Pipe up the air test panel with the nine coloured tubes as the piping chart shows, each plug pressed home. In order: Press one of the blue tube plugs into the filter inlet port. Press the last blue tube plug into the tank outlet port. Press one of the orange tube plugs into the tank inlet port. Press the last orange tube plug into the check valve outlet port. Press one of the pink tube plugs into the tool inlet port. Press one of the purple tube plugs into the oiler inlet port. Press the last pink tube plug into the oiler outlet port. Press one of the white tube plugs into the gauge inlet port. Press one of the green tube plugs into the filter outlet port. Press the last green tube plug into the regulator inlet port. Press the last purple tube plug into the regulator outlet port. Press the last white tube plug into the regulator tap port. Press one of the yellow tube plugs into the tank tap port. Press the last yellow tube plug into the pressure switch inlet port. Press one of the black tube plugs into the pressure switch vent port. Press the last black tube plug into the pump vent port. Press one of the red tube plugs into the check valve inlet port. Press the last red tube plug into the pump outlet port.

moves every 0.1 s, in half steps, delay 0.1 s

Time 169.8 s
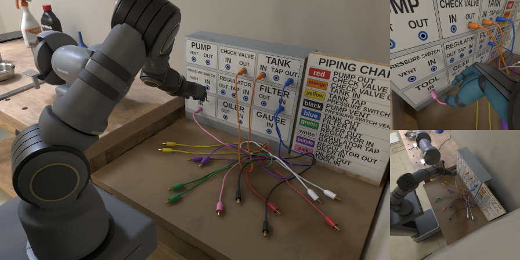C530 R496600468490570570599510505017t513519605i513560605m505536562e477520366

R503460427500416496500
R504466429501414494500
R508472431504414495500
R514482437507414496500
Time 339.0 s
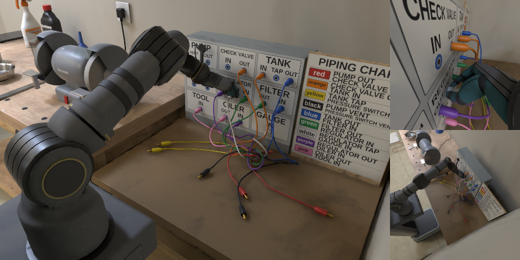C530 R526599471548574548571500430005t511528603i513554606m506538553e480543391

Rt504484501i500507499m500499504
Rt504484502i500503500m500498506
Rt506486501m499499506
R499494498m499500505
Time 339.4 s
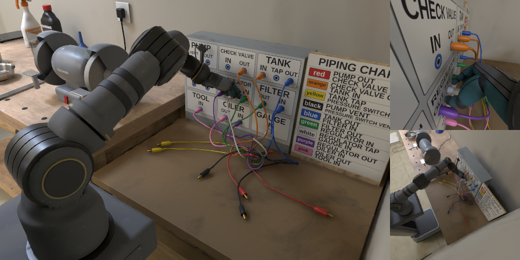C530 R526599471548574548571500430019t509517604i513560605m506536559e480543391

R494484494t508491501
R486464485
R476446477500496500500t507496501e503458467
R462426462500488500500t504500501
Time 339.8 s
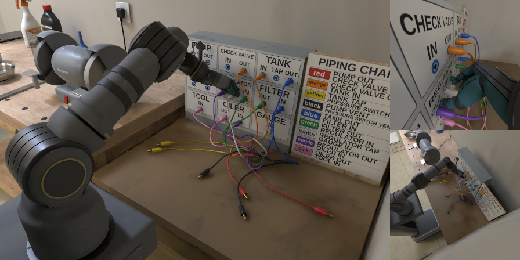C530 R524594469547574548572500430027t516509605i513560606m505536562e480539388

R450416451500476500500t498508500
R441416445500460500500t496510500
R437426445499444498500
R443448455499432498500
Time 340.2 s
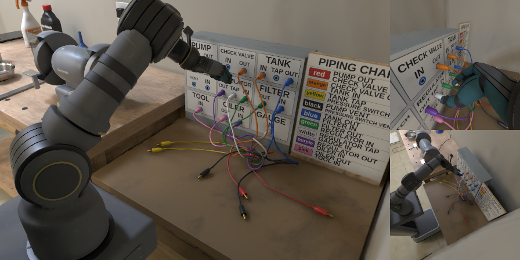C530 R514580461537573558584500446019t514517605i513560606m505536562e478523372

R451472467500424496500
R462496481501418497500e465452404
R470514490501416497500e479470418
R474524493499414498500e497486431
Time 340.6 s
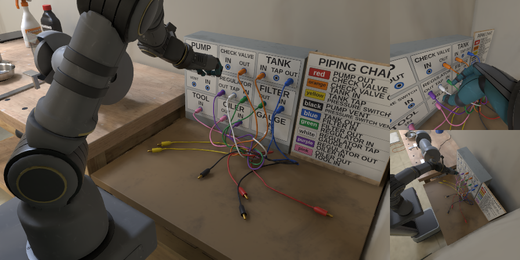C530 R506578457510572568599497489017t513518605i513560606m505536562e472513355

R476528492501414497500e514500439
R474532488502414499500e538518440
R474538486502414499500e561538443
R473542484502414499500
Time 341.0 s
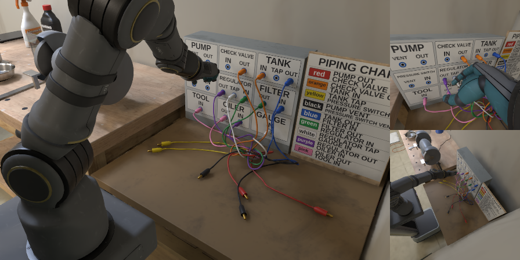C530 R501583456477572565593495538017t513519605i513560606m505536562e476515345

R472548482504414500500
R467554481504414500500
R462560481504414500500
R458568482504414500500
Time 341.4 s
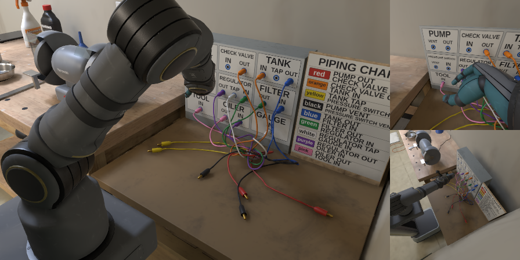C530 R494591452449572548563493577017t513519605i513560606m505536562e488524341

R455574481503414501500
R453584482504416502500
R455590486503418501500
R461596494503424501500
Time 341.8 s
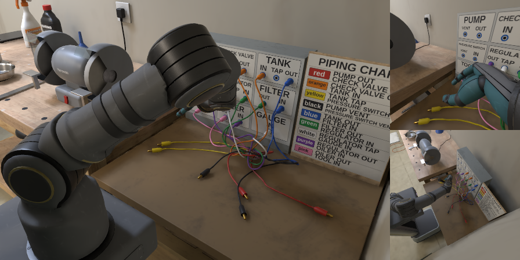C530 R486605448432571519519491598017t513519605i513560606m505536562e497537348

R471596502501434502500
R481584507501450502500
R489564509500466500500
R497536507500482500500
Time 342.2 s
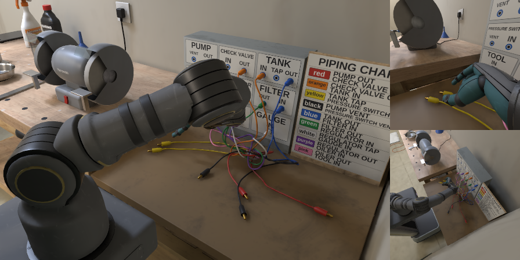C530 R481620448429570497486490599017t513519605i513560606m505536562e502551360

R499516503
hold
hold
hold
R493504500
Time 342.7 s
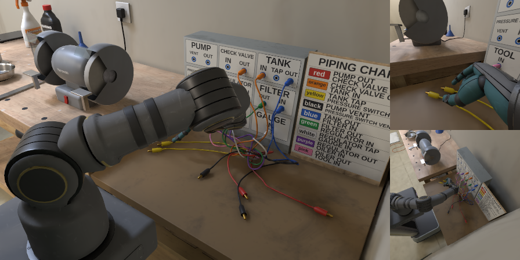C530 R481622449429570494483490598017t513519605i513560606m505536562e502553362

R483512499500498500500
R466528498500496500500
R451540498500494500500
R447544495
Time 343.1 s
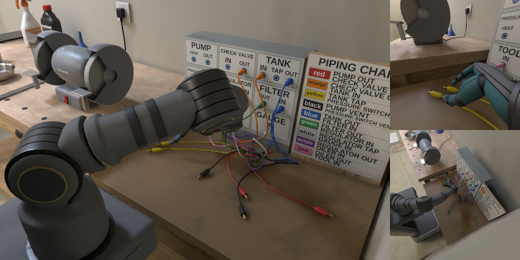C530 R477626448429570493481490598017t513519605i513560606m505536562e502554363

R450544496500496500500
R462538496
R472532497
R483522496
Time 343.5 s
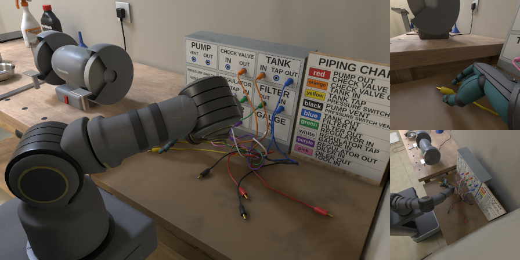C530 R469633448429570492479490597017t513519605i513560606m505536562e502558364

R489514498
R494508499
Rt497500500
R497506499502498499500
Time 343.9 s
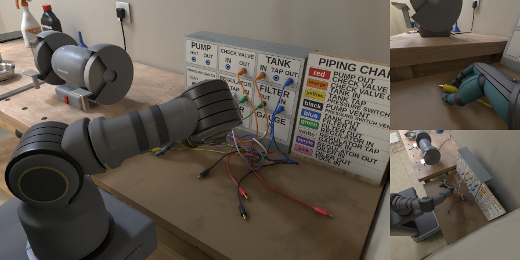C530 R468634447429570492479491597016t516520605i513560606m505536562e502558365

Rt495499500
Rt494499500
R497504499500500500500t495502500i500496500
Rt496504500i500494500
Ri500494500
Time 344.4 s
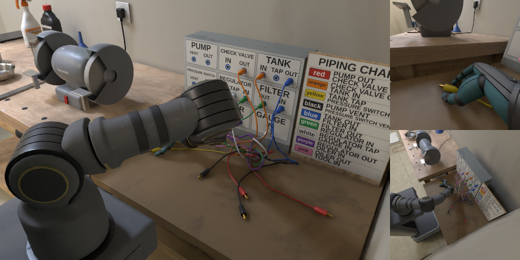C530 R468634447430570491478491597015t516521605i513559606m505536562e502558365

R498504501t496505500i500494500
Rt496505500i500494500
Ri500493500
Rt496506500i501493500
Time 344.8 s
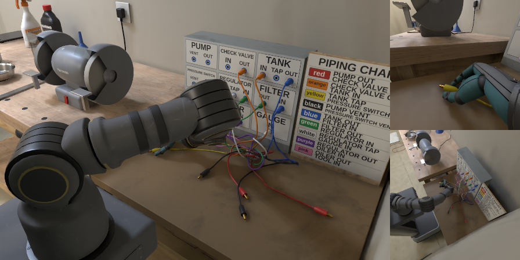C530 R468634447429570491478491597007t517525605i513552606m505537562e502558365

Rt496506499i501493499
Rt496505498i501494498
Rt497512496i502487495m500500499
Rt498519492i503481491m501500497
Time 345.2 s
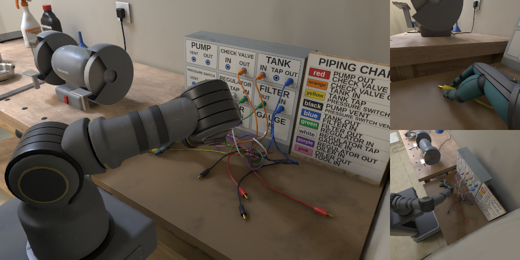C530 R468634447429570491478491597004t517526605i514549606m505537562e502558365

Rt498522491i503479490
Ri503479491m500500497
Rt498521492m500500497
hold
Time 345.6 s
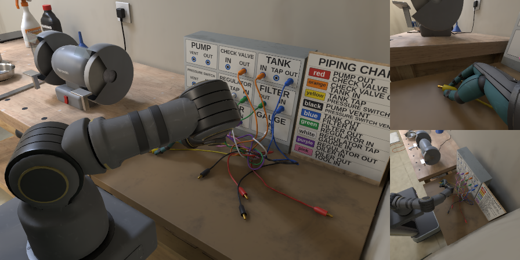C530 R468634447429570491478491597002t517528604i515548606m505537559e502558365

hold
Ri503479490m500500497
hold
hold
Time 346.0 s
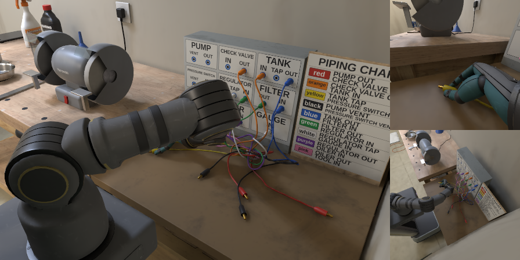C530 R468634447429570491478490597002t517527604i514548606m505537555e502559365

R500494500t499520492m500501498
R502486499
R503470498
R507456493t499514495i502485493
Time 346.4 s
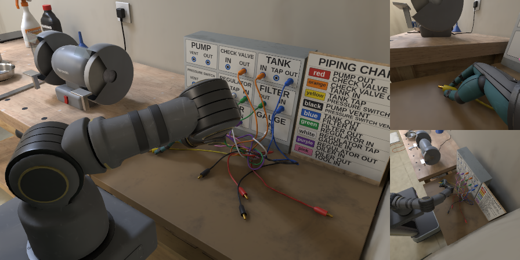C530 R468633447430570491478491597003t516527604i515548606m505538553e502557364

R510444489t499509497i501490496m500500499
R514438484
R522432482500506500500
R534430479500514500500t500510497
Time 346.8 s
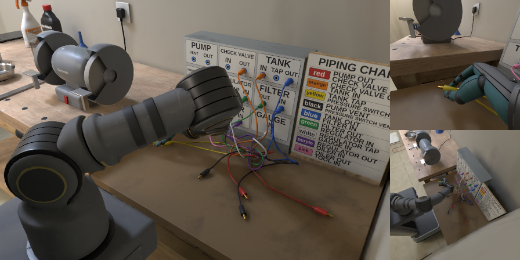C530 R470623445430571492479490597004t516527604i514548606m505538552e501550360

R554426477497530499500
R575424476497546499500
R595424478497562499500
R604426477497574499500
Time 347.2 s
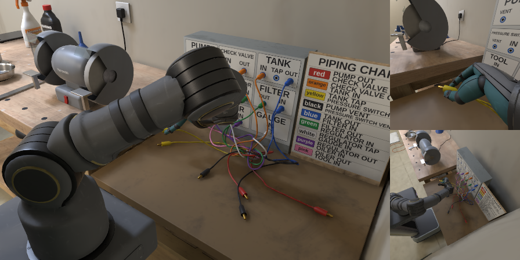C530 R481610442430571508503492600004t516527604i514548606m505538552e498539348

R605432479494580499500t501511497
R601436481494584499500
R595442482496584500500t502512497i501489496
R587446485496584500500t502510497i501490496
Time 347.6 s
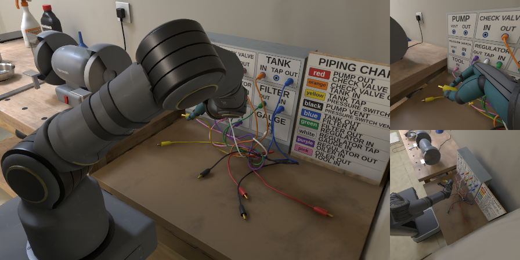C530 R499599440442572537548494587004t516527604i514548606m505538552e490528336

R580450485497584502500t501512497i501488496
R574452486497584502500t501514496i502486495
R570454487497584502500t500516495i502484494
R566456489497584502500t500518494i503482493
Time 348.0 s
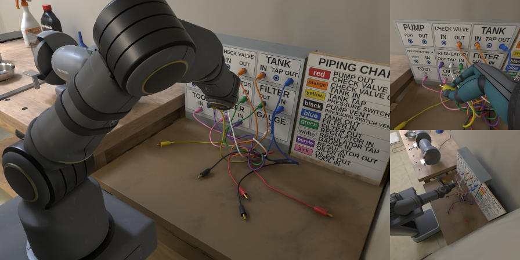C530 R513590438465573559584497554003t518528605i513548606m505538552e481520332

R563458491497584502500t500519492i504480491
R562460494498584501500t500520492i504479490e449460546
R561460495498584501500i502478489e458468557
R559462496498584501500i503479490e477482557
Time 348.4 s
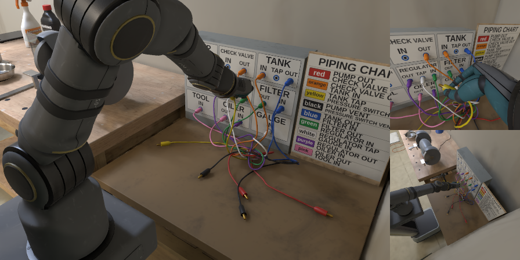C530 R525583436496573568600498507002t519528604i513548606m505538552e472513338

R559464500498586501500e502498560
R560470505498584501500e530516562
R561478514498576501500e551532565
R560488524499564503500
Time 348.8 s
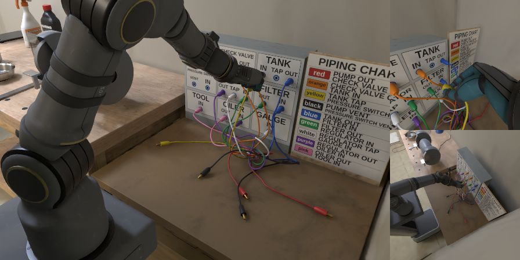C530 R536578436528574562591500460002t519528604i514547606m505538552e475514348

R554496532498546501500
R545502538498530501500t497520492
R533502534499516498500
R523502526
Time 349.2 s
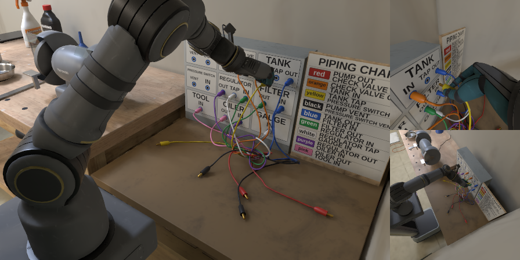C530 R545577442540575554580500440002t519528604i514548606m505538552e483522358

hold
R506500506500500500500t497514495i502485494
Rt496509497i501490496
hold
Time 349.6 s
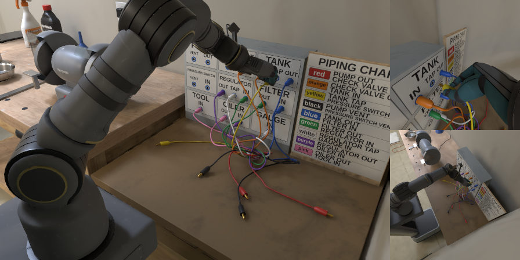C530 R546578443540574553580500440003t518527604i513548606m505538552e484523360

hold
Rt499510497
hold
hold
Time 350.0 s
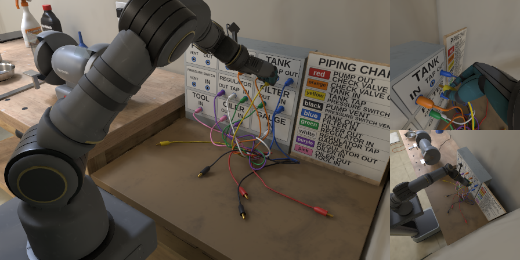C530 R546578443540574553580500440004t516527604i513548606m505538552e484523360

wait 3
R507498507500496500500
R513498513498494501500
R515498516498494501500
R512500516
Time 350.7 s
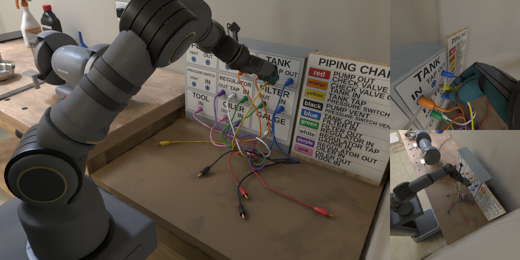C530 R547577445539575554581500441004t516527604i513548606m505538552e485524361

R509500511
R507500507
R508502505
R507502503
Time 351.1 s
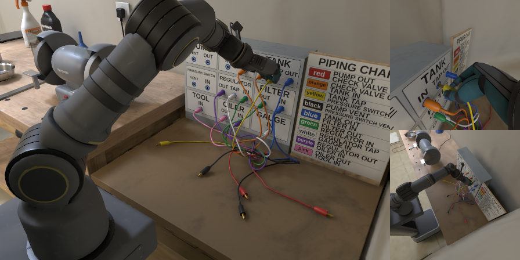C530 R549577447538575554582500442004t516527604i513548606m505538552e486526362

R506500506
R504498507
hold
R502498503t501511497i502489496
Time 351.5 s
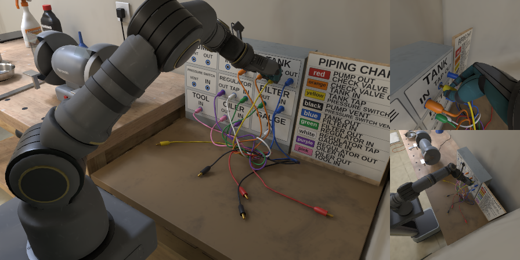C530 R550578448538575554582500442004t516527604i513548606m505538552e486526363

Rt501513496i502487495
Rt502515495i503485494
Rt501517494i503483493
R502500503t502520493i504480492
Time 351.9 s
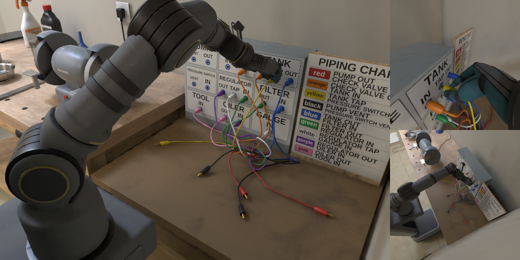C530 R550577448539575554581500442003t517527604i514548606m505538552e486527363

R504500507t501520492i503479491
R508500509500504500500
R510500512500508500500
R511500517500512500500
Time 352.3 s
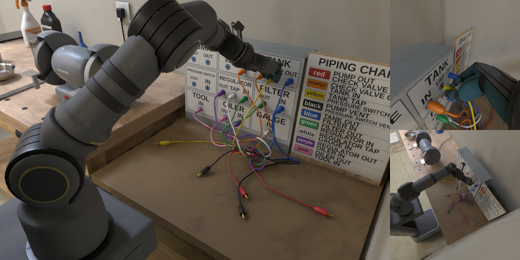C530 R550577448539575553581500441003t517528604i515548606m505538552e487528365

R509498518500514500500
R507500519500514500500
R509500518502510499500t505519493i503478490
R509502518502506499500
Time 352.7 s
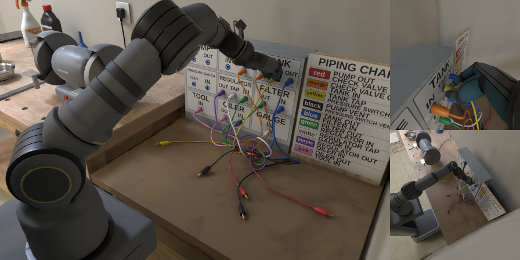C530 R551577449543575550576500435002t513529604i515549606m505538552e487530369

hold
Rt508519492i504479490
hold
hold
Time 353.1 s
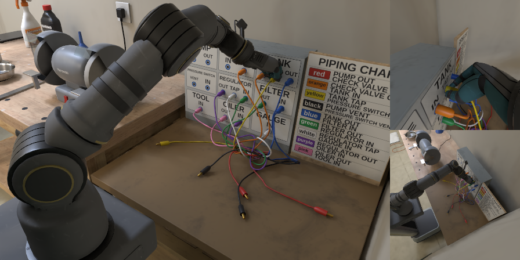C530 R551577450544575549574500433002t514529604i513549606m505538552e487531370

Rt504510497i502488496
Rt500499500i500499500
Rt500498500i499500500
Rt500498500i500501500
Rt500497500i500501499
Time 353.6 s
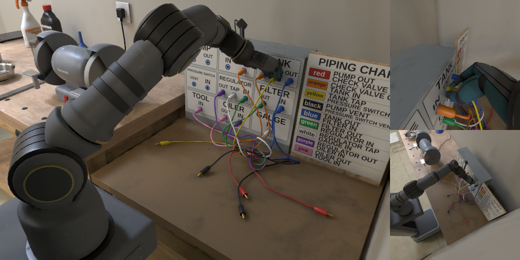C530 R552577451544575549575500433005t512528604i513551606m505538552e487531370

Rt501496500i500502499
Rt501490501i499509499m500499504
Rt502487501i500511499m500499503
Rt502486501i500507500m500499507
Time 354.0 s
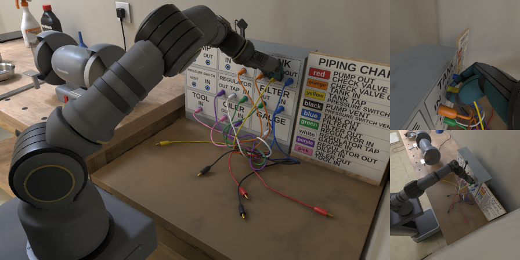C530 R552577451544575550575500433010t511524603i512556605m505537554e487531370

Rt503488501i500502500
R498496501i500499500m500500505
R496488498t504494501m500500504
R489476490i500499500m500500502
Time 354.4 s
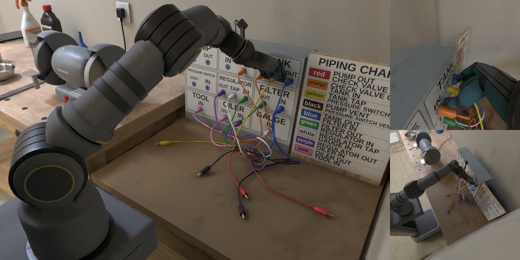C530 R552577451544575550575500433023t511514604i513561605m505536560e487531370

R479464482500496500500t504498500m500500502
R463458476500488500500t502500500
R441462471499476498500t499506500
R421482472501460497500t498508500e459436420
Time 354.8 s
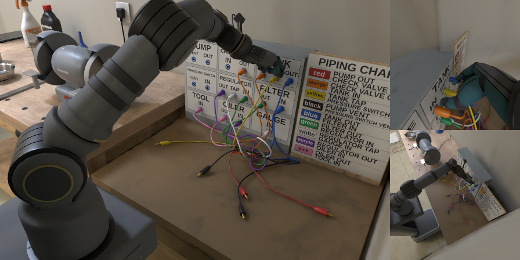C530 R548571448542575551577500436025t515511605i513560605m505536562e483524364

R402506477500444496500
R397532483501430497500
R398548491500422496500
R404556497501418497500e460472440
